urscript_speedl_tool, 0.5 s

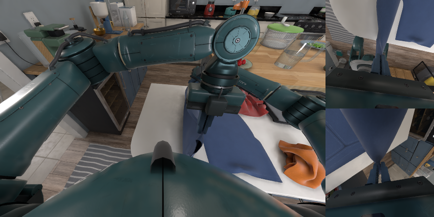R 173 389 552, -33 77 55, -88 -46 12, 9. L 109 263 157, -4 97 -26, 99 0 -15, 2. Base. Head 0 49. Camera 1315, 0 75 66, 100 0 0

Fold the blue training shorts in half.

speedl(in_tool([0.000, 0.000, 0.000, 0.00, 0.00, 0.00]), a=5) # right
rq_move(237) # right
speedl(in_tool([0.000, 0.000, 0.000, 0.00, 0.00, 0.00]), a=5) # left
rq_move(250) # left
set_base([-0.021, -0.148, 0.000])
set_head([0.00, 0.00])
